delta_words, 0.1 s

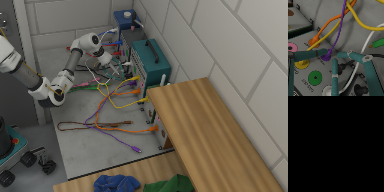R 37 1280 1235, 61 79 -6, -40 37 84, 21, tips 0 -30 197, 8 5 200, -12 3 201. Base. Camera 1372, 10 75 65, 99 -13 0

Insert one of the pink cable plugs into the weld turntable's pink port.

R left 49 up 50 near 2 tipaway 4 ccw 1 tipleft 2 open 2t500495502i500500500m500500500 B500500500
